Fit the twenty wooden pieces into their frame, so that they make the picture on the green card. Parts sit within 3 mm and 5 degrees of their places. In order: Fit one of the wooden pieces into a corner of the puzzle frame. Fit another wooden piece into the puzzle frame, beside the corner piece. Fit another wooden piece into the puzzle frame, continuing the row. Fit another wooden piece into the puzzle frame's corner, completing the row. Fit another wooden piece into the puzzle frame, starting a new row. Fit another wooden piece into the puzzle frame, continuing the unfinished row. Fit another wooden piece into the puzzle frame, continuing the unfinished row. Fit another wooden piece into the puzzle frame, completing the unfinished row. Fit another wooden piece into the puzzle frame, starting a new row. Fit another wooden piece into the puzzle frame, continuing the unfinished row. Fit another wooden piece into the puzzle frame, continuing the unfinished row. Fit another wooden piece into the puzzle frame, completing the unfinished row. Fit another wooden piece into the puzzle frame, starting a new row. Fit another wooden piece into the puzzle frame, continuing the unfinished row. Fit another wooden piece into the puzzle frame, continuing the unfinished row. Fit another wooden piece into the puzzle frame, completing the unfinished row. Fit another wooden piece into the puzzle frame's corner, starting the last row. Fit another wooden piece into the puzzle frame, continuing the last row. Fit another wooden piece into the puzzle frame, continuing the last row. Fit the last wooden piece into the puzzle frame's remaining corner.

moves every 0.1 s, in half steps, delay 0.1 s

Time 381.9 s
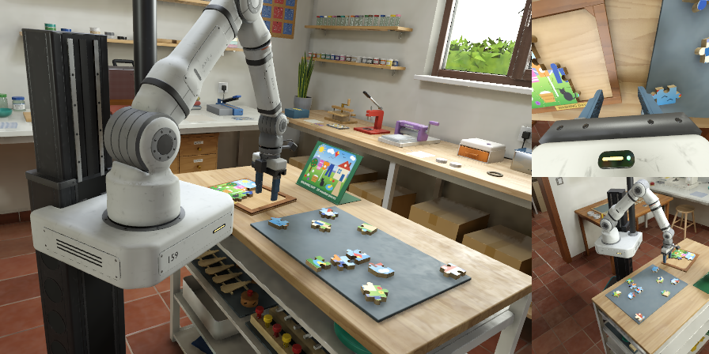C518 R511615540500600501566501425063e482478499

R577500378498516499500
R577500378498518499500
R578500376498518499500
R578498376500518500500
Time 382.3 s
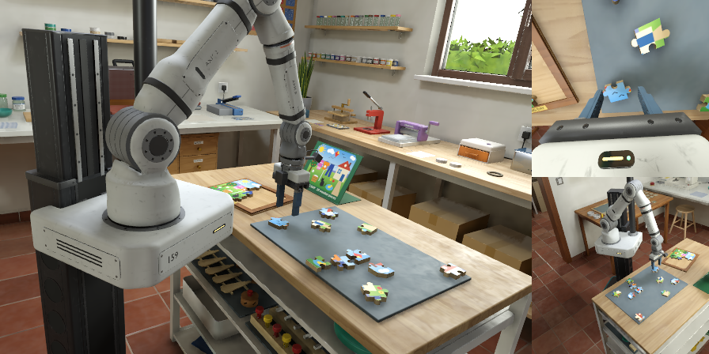C518 R528615511500600500556500417063e494475481

R578500376500518500500
R577500378498520499500
R577502380498518499500
R571504390498516499500
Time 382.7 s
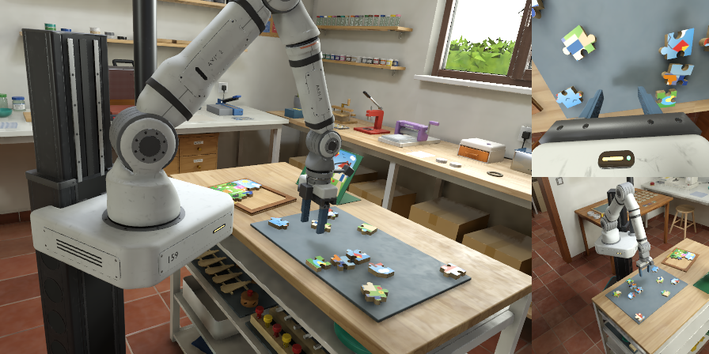C518 R541615489500600501546501411063e501474470

R561508405498514499500
R545514433498510499500
R531518457498506499500
R515518479
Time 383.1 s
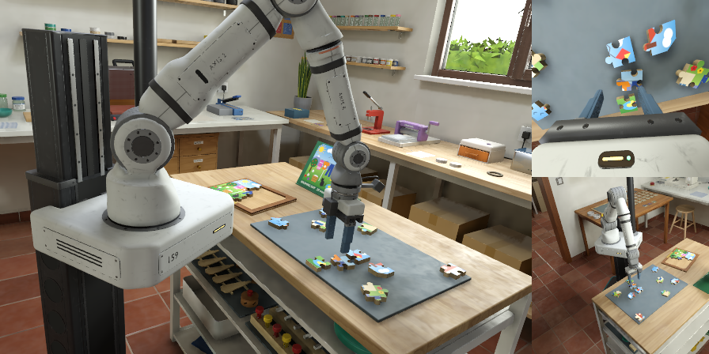C518 R553616469500600501537501407063e508477458

R506514492
hold
hold
hold
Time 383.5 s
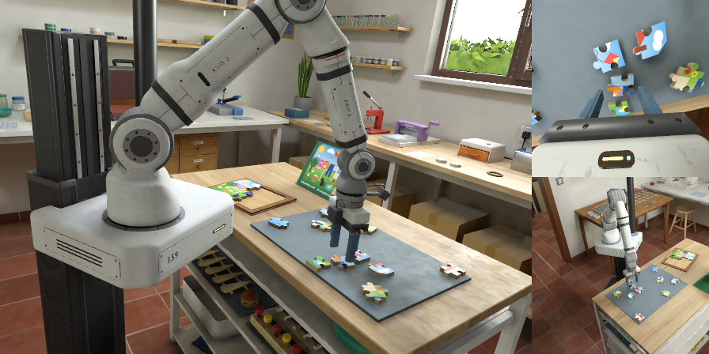C518 R555619466500600500536500407063e511479457

R498510499
R498520499
R498524499
R500520500
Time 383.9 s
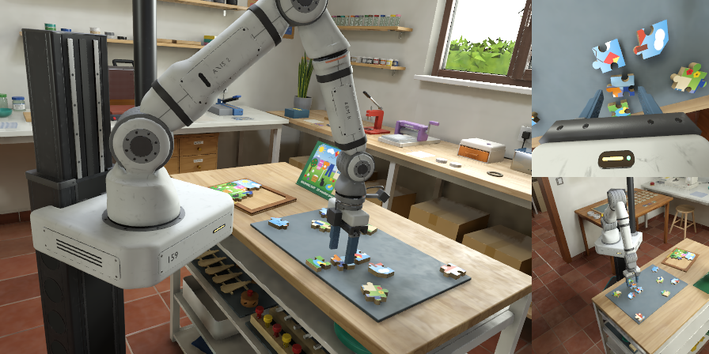C518 R555622466500600500536500407063e513481458

R499514502
R500508500
R500504500
hold
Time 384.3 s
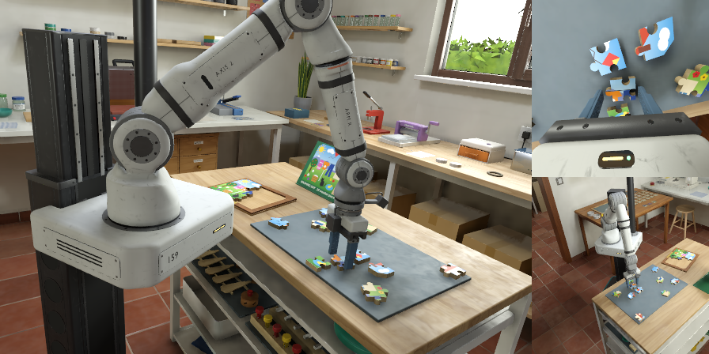C518 R555625466500600500536500407063e514483458

hold
R500500500500500500460
R500500500500500500460
R500500500500500500460
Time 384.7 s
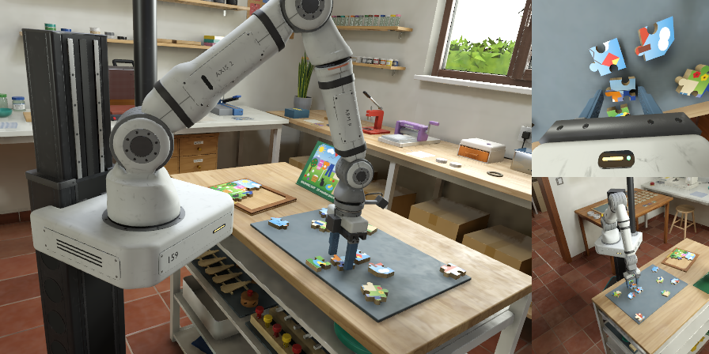C518 R555625466500600500536500407055e515483458

R500500500500500500460
R500500500500500500490
R500500500500500500490
R500500500500500500490
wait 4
R498486499
R496470503
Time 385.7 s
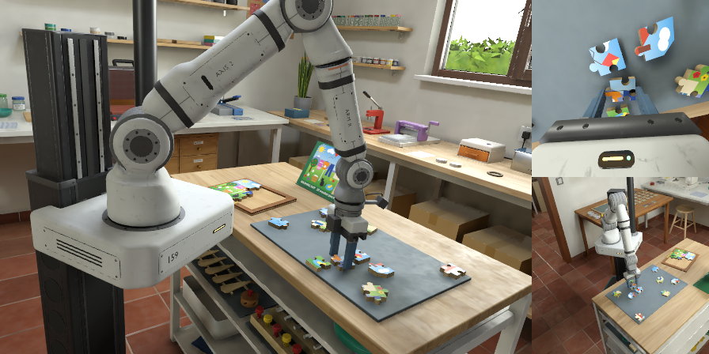C518 R555624466500600500536500407054e514482458

R491458518500498500500
R481458537500494500500
R465466570500490500500
R447478596500486500500
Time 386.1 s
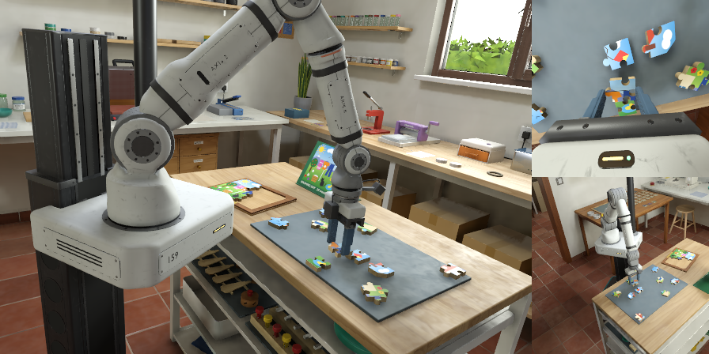C518 R553617471500600500538500408054e509478459

R438490614500484500500
R436496618502482501500
R438500619502482501500
R437500620502482501500
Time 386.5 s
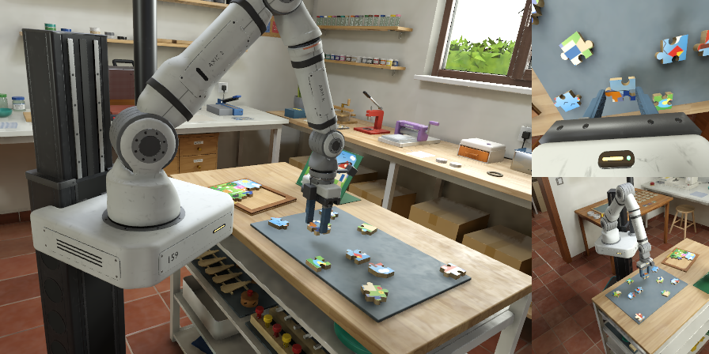C518 R541615495500600500549500413054e501475472

R436500622501482503500
R434500621501482503500
R437500620502484501500
R436500622500484500500
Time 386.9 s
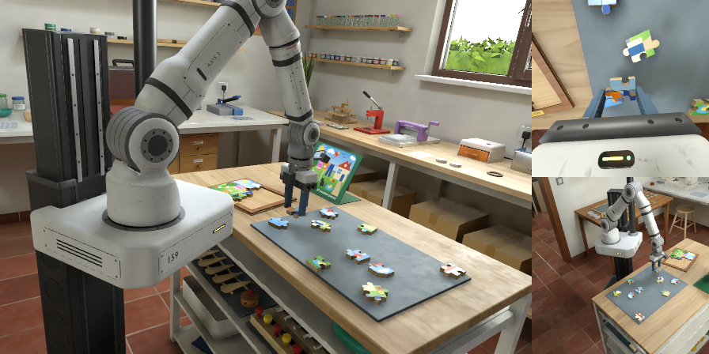C518 R526615523500600499561500420054e491477489

R436500622500486500500
R436500622502488501500
R437502620502490501500
R437500620502490501500
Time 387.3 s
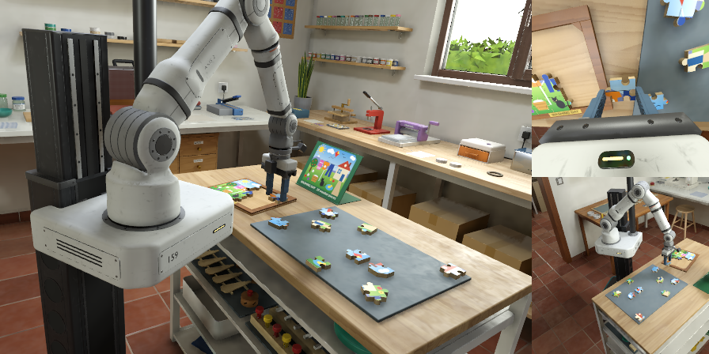C518 R514615548500600499567499426054e482481502

R437502620502492501500
R439502617502494501500
R445506604502494501500
R453512588
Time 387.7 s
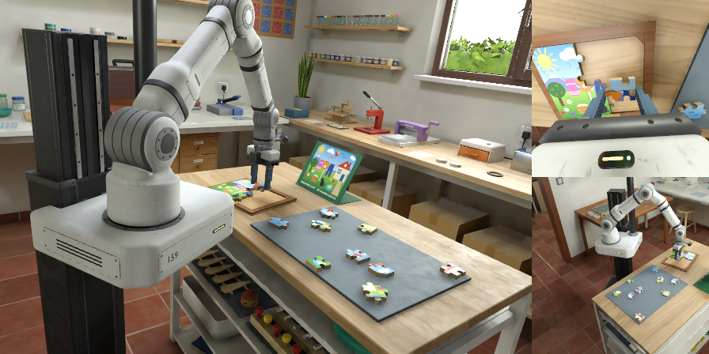C518 R502615572500600499571500430054e475489514

R468520562
R480524539
R492520516
R497514505
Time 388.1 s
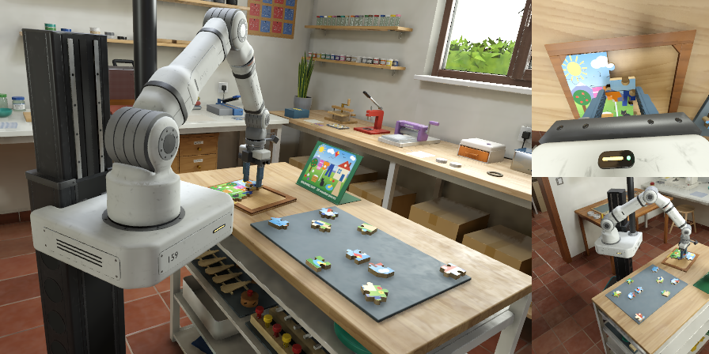C518 R497619581500600500571500430054e472495520

hold
hold
hold
hold
hold
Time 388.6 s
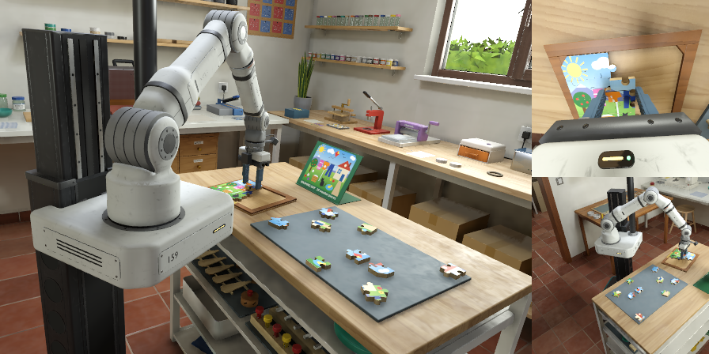C518 R497620581500600500571500430054e472496520

R501504498
R501508498
R501508498
R500504500
R500504500
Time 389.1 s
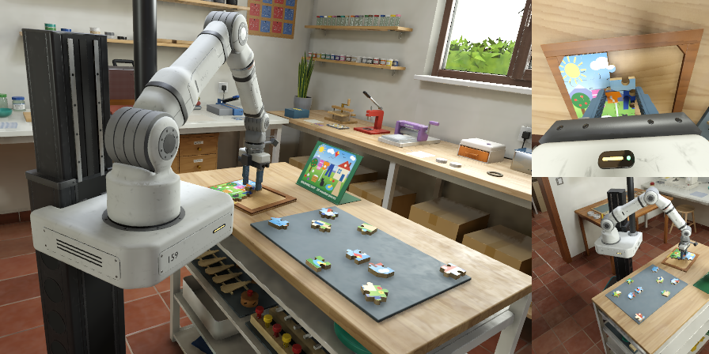C518 R497622581500600500571500430054e473497521

R500504500
R500504500
R500502500
R500504500
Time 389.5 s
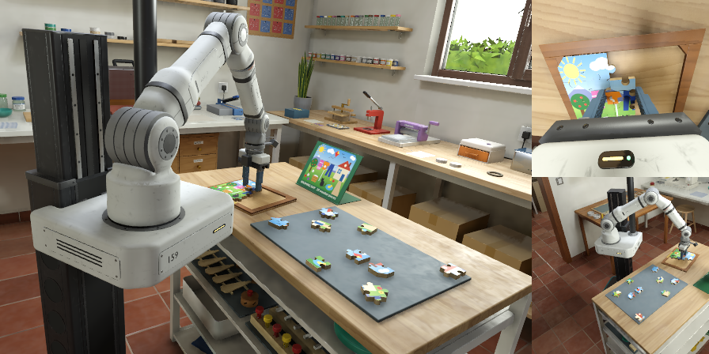C518 R497623581500600500571500430054e473497521

hold
hold
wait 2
R500502500
R498504499
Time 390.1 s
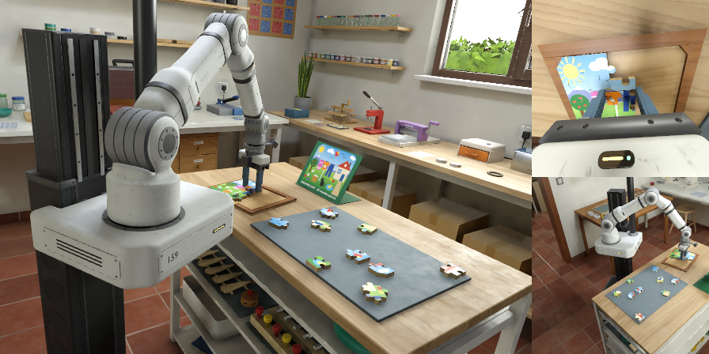C518 R497623581500600500571500430054e473498521

R498506499
R500506500
R501504498
R501502498500500500510
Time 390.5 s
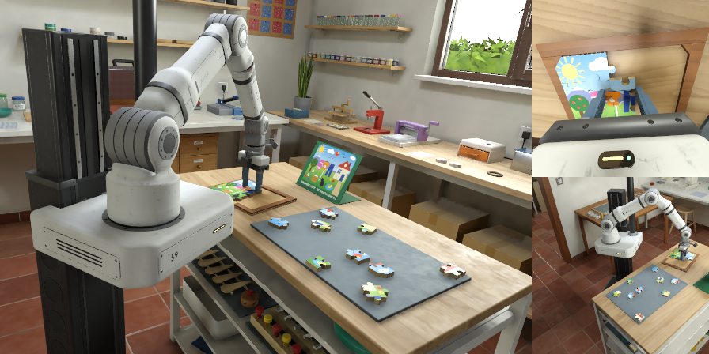C518 R497624581500600500572500430054e473498522

R500500500500500500507
hold
hold
hold
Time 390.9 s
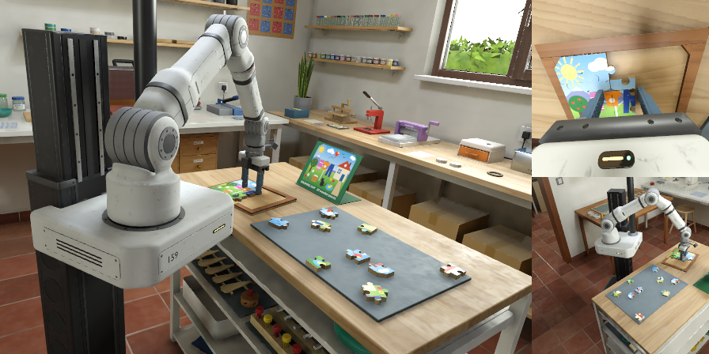C518 R497624581500600500572500430061e473498522

hold
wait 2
R500486500
R502474496500502500489
R511462483500506500500
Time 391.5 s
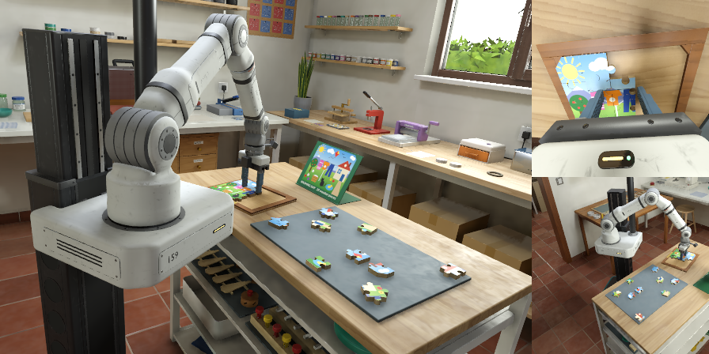C518 R497622581500600500571500430061e473497521

R524460465500514500500
R546466436500528500500
R563476411500538500500
R574488394500546500500
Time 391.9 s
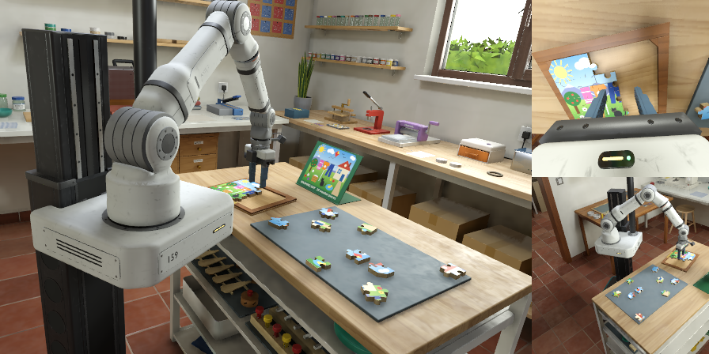C518 R505615569500600500558500419050e477488512

R578496389498550499500
R579500388498552499500
R578500389498552499500
R577498389500552500500
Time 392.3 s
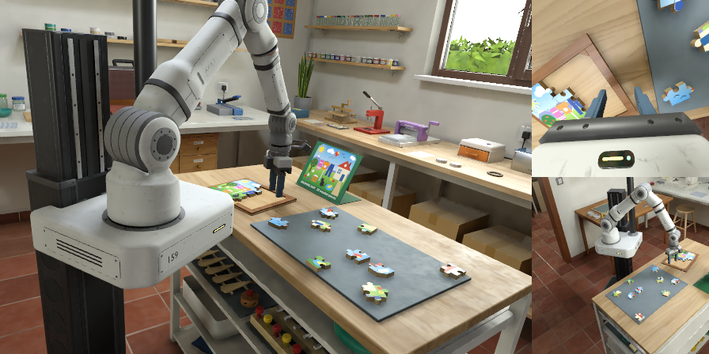C518 R521615546500600500525500403050e486482501

R577500389500554500500
R579500388498554499500
R579500388498556499500
R578500389498556499500
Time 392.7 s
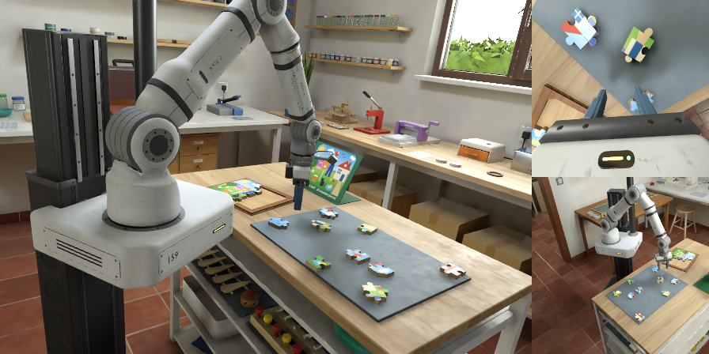C518 R536615522500600500487500401050e496480488

R578500389500556500500
R578500389500556500500
R578498389498556499500
R578498389498554499500
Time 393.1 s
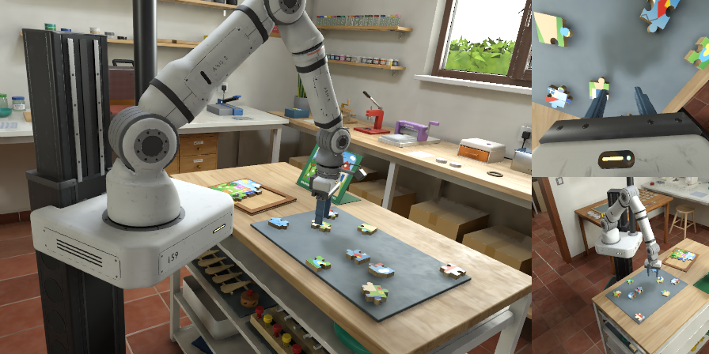C518 R552615499500600501449500414050e505479475

R576500393498552499500
R568506405498548499500
R558510420498540499500
R541514442500528500500
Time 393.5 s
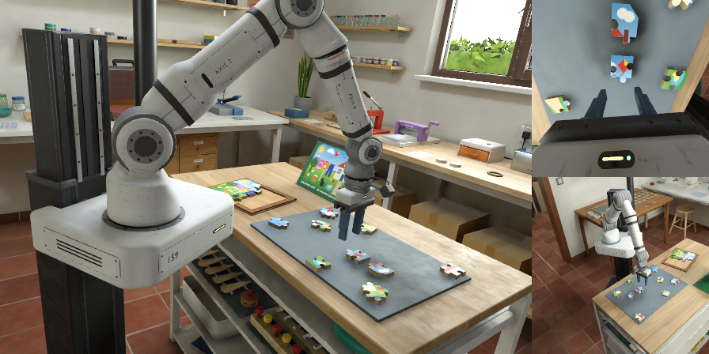C518 R565616479500600500423500436050e512482463

R526518462500518500500
R513518484
R504514496498502499500
hold
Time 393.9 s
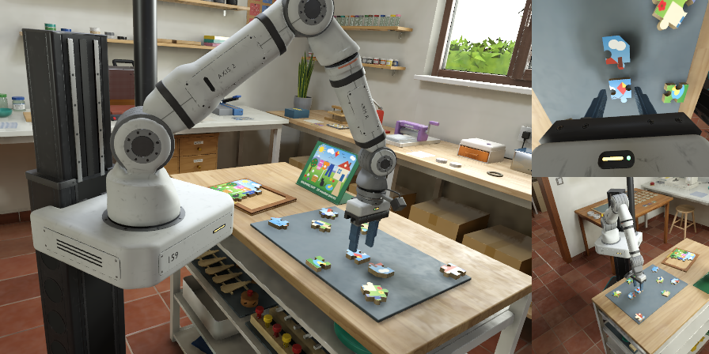C518 R569619474500600500418500443050e516485461

hold
hold
R499510502
R499520502
R500524500
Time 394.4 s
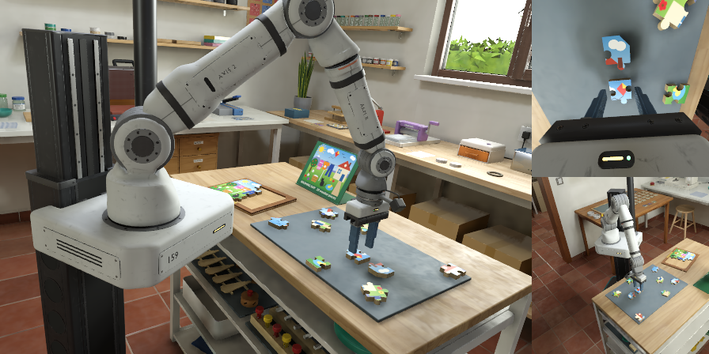C518 R569620474500600500418500443050e516486461

R500518500
R498512499
R500508500
R500506500
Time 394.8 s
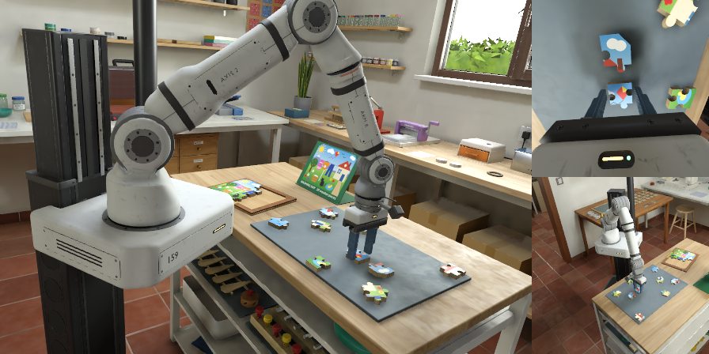C518 R569624474500600500418500443050e519488462

hold
hold
R500498500500500500460
R500500500500500500460
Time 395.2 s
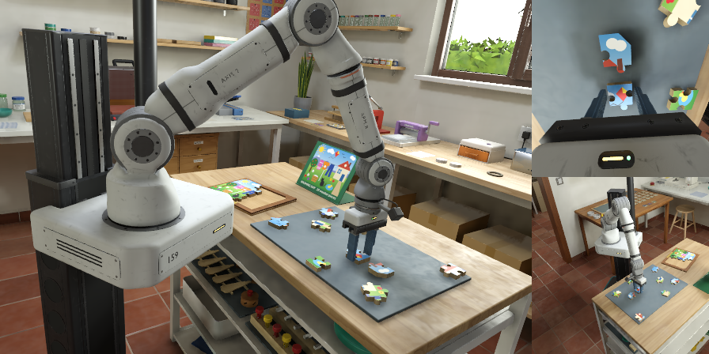C518 R569625474500600500418500443050e519489462

R500500500500500500460
R500500500500500500490
R500500500500500500490
R500500500500500500490
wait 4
R500486500
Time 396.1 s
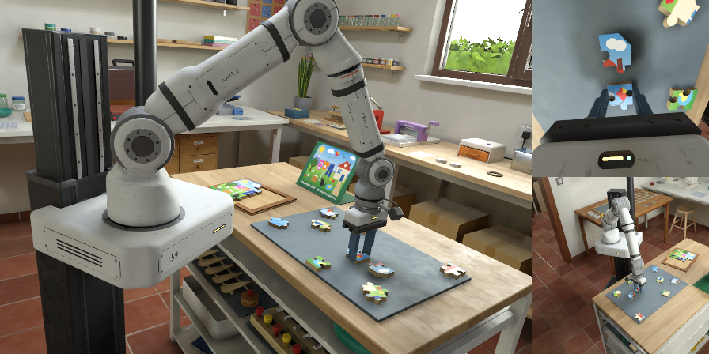C518 R569625474500600500418500443042e519489462

R498470504500498500500
R491458518500492500500
R477458537500482500500
R460466570500468500500
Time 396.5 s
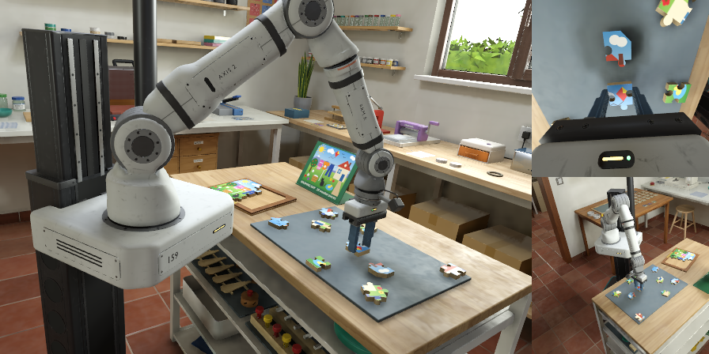C518 R567618477500600500422500438042e514484463

R447478596500456500500
R436490613500448500500
R432496620502444501500
R432498620502442501500
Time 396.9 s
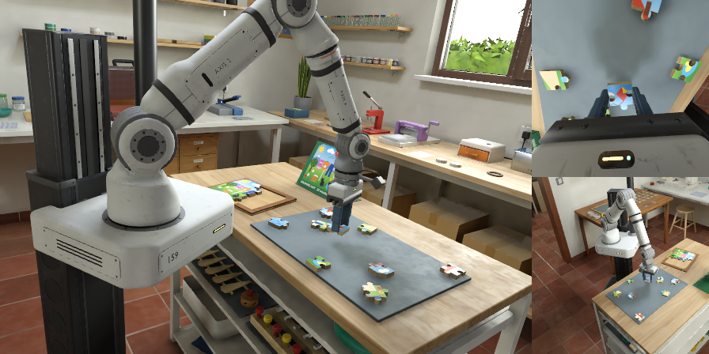C518 R555615499500600500448500415042e506481475

R432500620501442503500
R432502620500442500500
R432500620500444500500
R432500620502444501500
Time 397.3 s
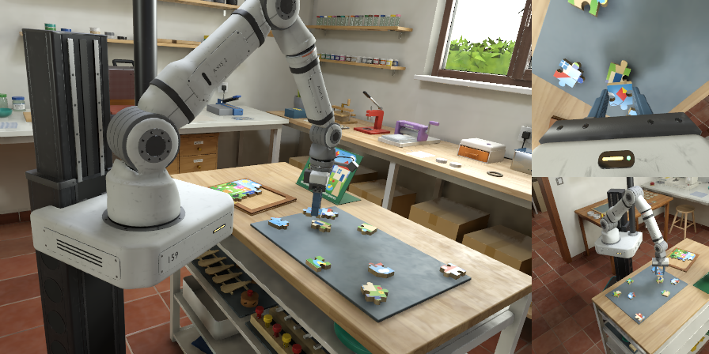C518 R542615525500600499486499401042e498482489

R432500620502446501500
R432500620502446501500
R432500620502448501500
R432500620502448501500
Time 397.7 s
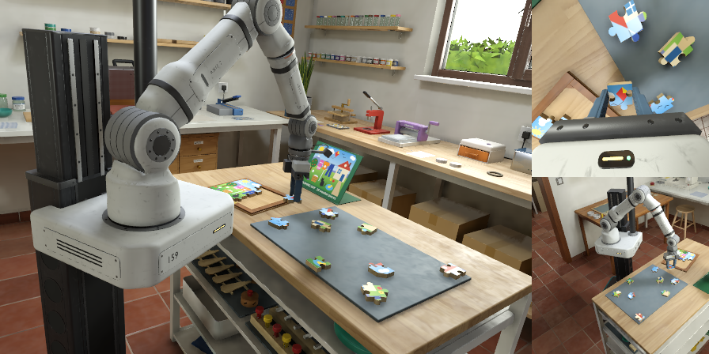C518 R528615550500600500525500403042e490486502

R432500620502450501500
R432500620500450500500
R434502617500452500500
R442508605502458501500
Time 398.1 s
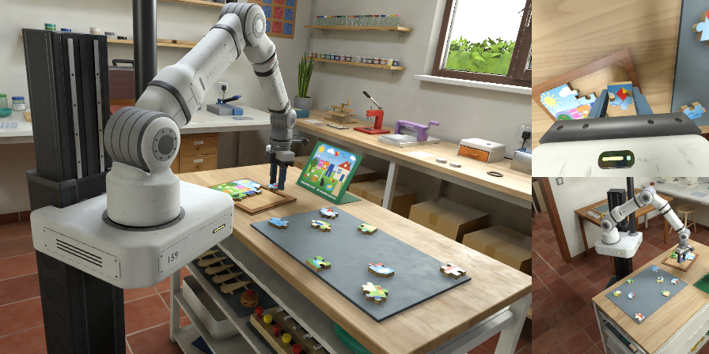C518 R515615575500600499557499418042e481494515

R453512588502466501500
R467520562502476501500
R478524538500486500500
R491520518
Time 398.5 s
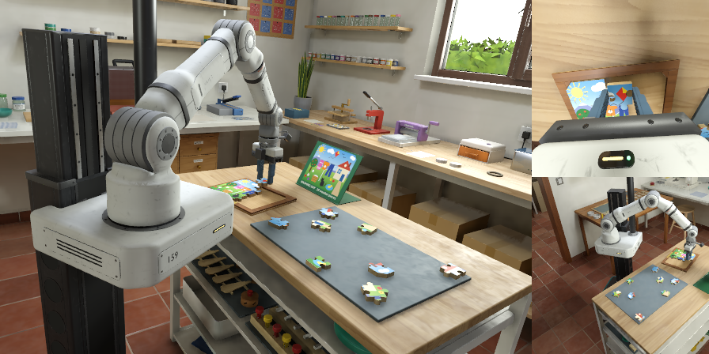C518 R508618588500600500571500429042e478501521

R497512505
R501508498502500501500
hold
hold
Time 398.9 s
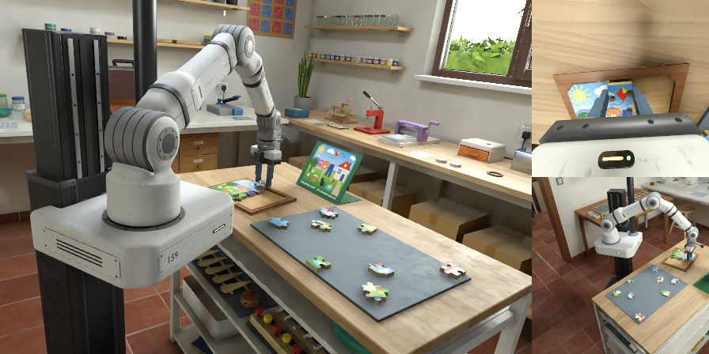C518 R507621589500600500572500430042e477504523

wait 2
R500502500
R499506497
R499508497
R501506498
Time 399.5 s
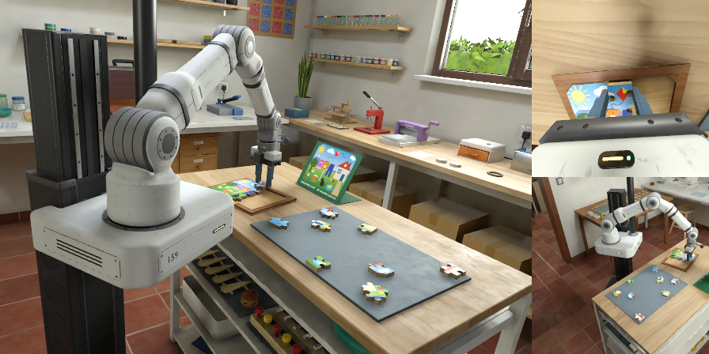C518 R507622589500600500572500430042e478504523

R500504500
R500504500
hold
R500502500
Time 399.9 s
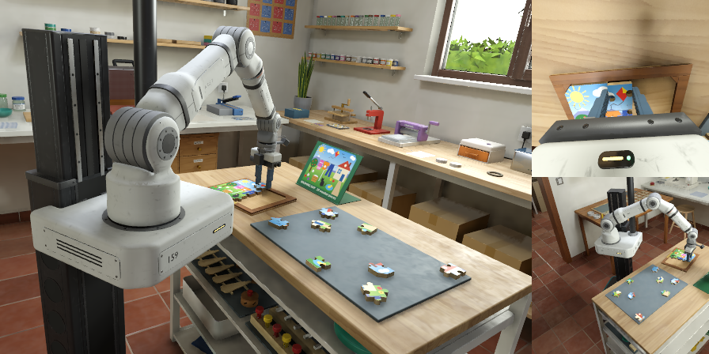C518 R507623589500600500572500430042e478505524

R500502500
R500504500
hold
hold
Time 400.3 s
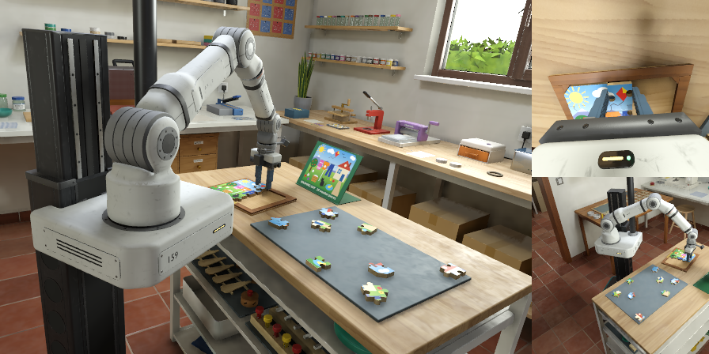C518 R507623589500600500572500430042e478505524

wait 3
R500502500
R500504500
R500504500
R500504500
hold
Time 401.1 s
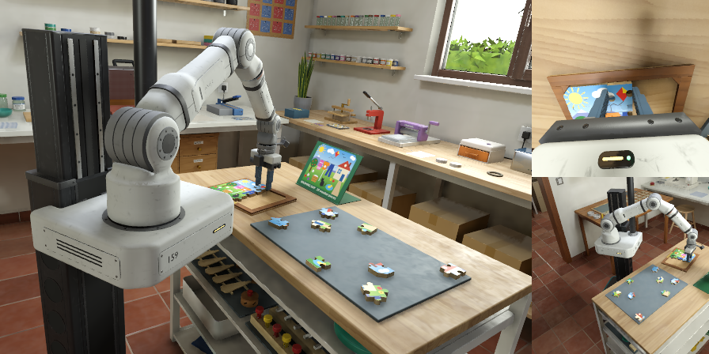C518 R507624589500600500572500430042e478506524

R498502499500500500510
R499500497500500500507
hold
hold
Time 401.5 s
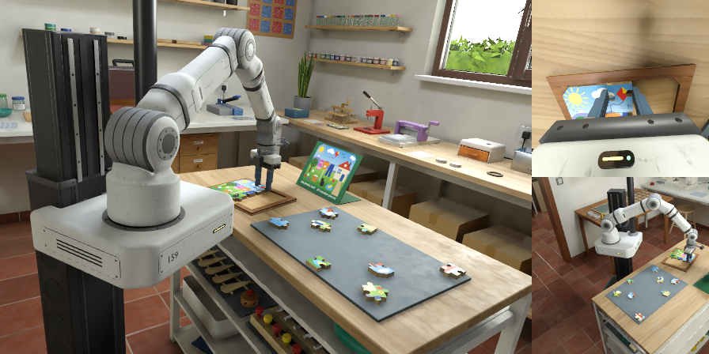C518 R507624589500600500572500430047e478506524

hold
hold
hold
hold
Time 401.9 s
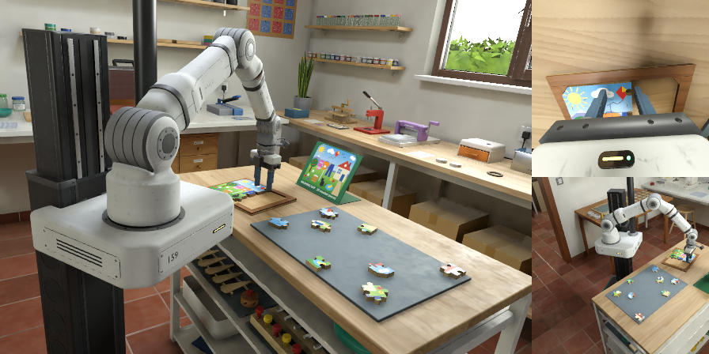C518 R507624589500600500572500430049e478506524

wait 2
R500488500
R501474498500498500500
R505460482500488500500
R507458459500472500500
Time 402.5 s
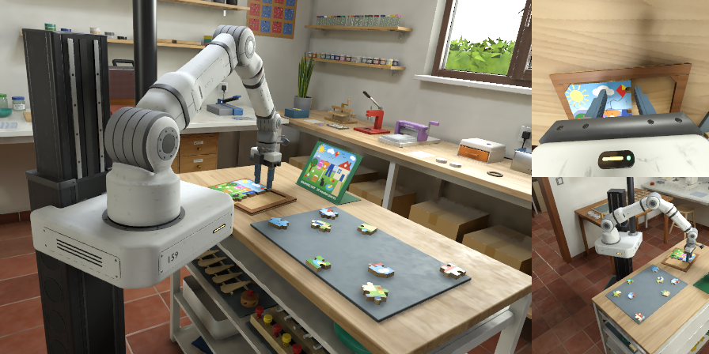C518 R507621589500600500572500431049e478504523

R515466422500448500500
R519478391500428500500
R522488372500416500500
R525496367500412500500
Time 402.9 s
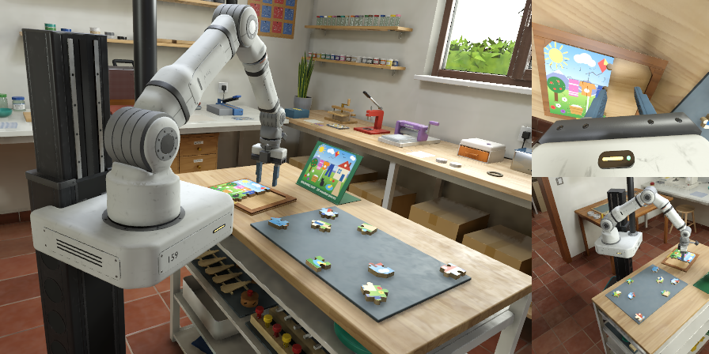C518 R511615568500600501596500472049e479489511

R526500365498410499500
R526500365498412499500
R525498367498414499500
R523500370500418500500
